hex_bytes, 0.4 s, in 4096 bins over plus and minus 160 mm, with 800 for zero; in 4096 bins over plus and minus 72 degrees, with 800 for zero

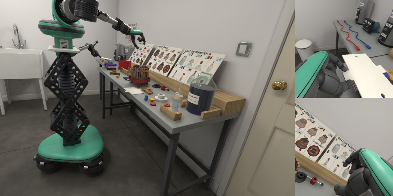R -46 37 1203, 44 86 25, 75 -51 42, 32, tips 15 14 124, 15 79 125, 6 44 74, -10 40 66, -22 39 59. L -568 256 1970, 59 74 34, 48 2 -88, 12, tips 19 -29 124, 17 -67 125, 7 -45 63, -10 -43 56, -22 -42 51. Base. Camera 1184, 4 35 94, 99 -10 0

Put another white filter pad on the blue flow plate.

800800800800800800A9E80080080080080080080080080080080080080080080094A7EC9FB800800800FFF800800800800800800800800800800800800800800800800800800
